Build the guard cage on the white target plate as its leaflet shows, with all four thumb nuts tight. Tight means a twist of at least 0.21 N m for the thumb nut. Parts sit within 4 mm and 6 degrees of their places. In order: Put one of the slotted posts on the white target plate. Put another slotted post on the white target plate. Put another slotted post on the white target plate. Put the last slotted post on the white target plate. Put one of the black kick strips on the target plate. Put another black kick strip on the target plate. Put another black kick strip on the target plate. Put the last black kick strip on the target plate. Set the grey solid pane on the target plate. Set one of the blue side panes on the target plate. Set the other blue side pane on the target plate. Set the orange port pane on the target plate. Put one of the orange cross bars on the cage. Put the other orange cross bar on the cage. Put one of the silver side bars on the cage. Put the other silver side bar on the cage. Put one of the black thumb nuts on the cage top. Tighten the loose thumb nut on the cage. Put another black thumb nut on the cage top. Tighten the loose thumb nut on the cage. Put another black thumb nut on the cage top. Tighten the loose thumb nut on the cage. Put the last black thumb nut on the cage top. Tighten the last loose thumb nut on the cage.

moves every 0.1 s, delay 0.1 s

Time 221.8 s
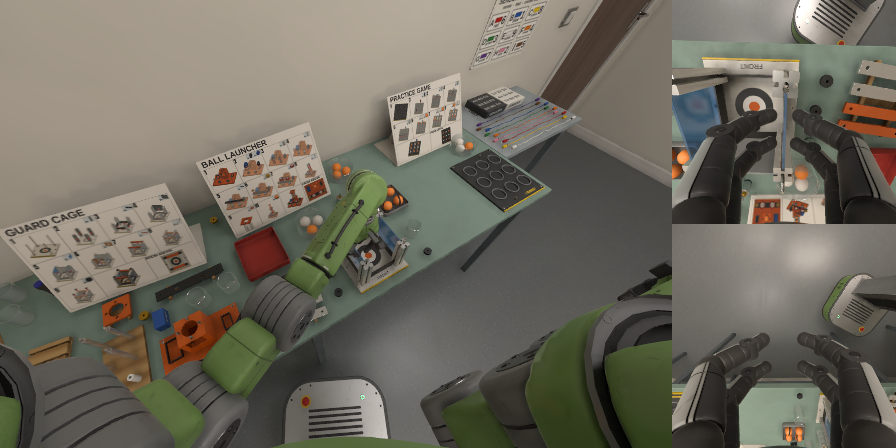C554 R650635288500600500415500448029t519477646i518523647m482523647r482477647e583597259 L517668346500600500414500449016t519516646i518484646m482484646r482516646e476612281

L484494496500496500500
L466500494500492500500
L449501491500488500500
L437502489500486500500
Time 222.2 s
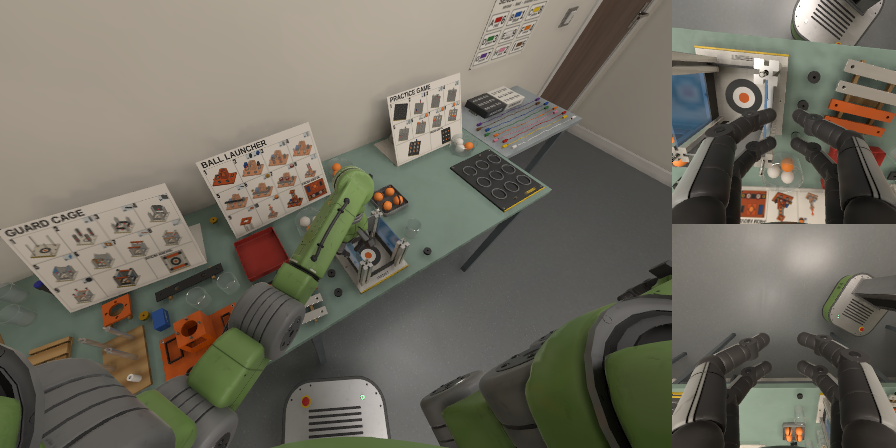C554 R650635288500600500415500448029t519477646i518523647m482523647r482477647e582597259 L507666344500600500418500442016t519516646i518484647m482484646r482516646e472612278

L432502490500485500500
L431502491499485501500e474508482
L430502492499486501500e477507485
L430502494499487501500e479505487
